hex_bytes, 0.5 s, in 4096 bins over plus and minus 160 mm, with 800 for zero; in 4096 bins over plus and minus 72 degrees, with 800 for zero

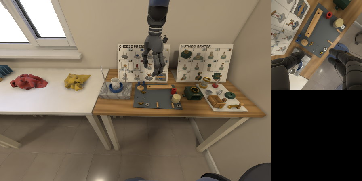R 84 292 504, -1 100 1, 48 1 -88, 76, tips 0 -50 177, 15 48 178, -15 48 178. Base. Head -6 42. Camera 1350, 0 68 74, 100 0 0

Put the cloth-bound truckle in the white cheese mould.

BE4B95A2C80180380D7F6800800800800800800800800800800800800800800
